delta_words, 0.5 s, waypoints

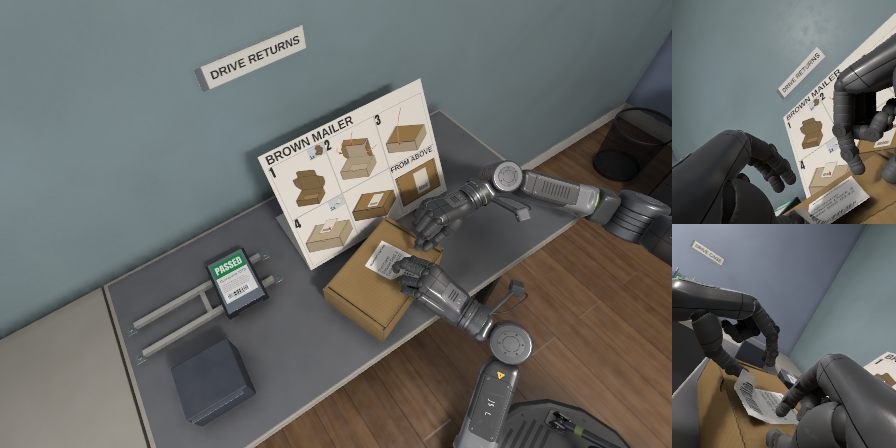R 128 734 433, -53 76 -38, -72 -64 -27, 5, tips 15 32 124, 15 61 125, 6 43 74, -10 40 66, -22 39 60. L 81 713 357, -64 57 51, 45 82 -36, 24, tips 15 -27 124, 23 -66 125, 6 -67 125, -10 -40 66, -21 -39 59. Base. Camera 1644, -7 82 56, 100 8 0

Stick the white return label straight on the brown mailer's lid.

R down 3 ccw 1 open 11t499491502i500501500m500500500r499500500l500500501 L right 1 down 15 ccw 1 close 1t500500500m500499499r500500500l500500500 B500500500
